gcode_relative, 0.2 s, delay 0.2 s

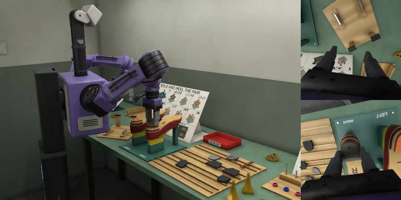R 356 -127 169, 0 0 -100, -27 96 0, 45. L 360 260 211, 0 0 -100, -14 99 0, 68. Base. Camera -201 -1443 621, 37 90 -23, 92 -39 -3

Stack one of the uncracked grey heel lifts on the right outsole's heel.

T1 G91 G1 X0.0 Y0.0 Z-0.4 A0.0 B0.0 C0.0 S55.7
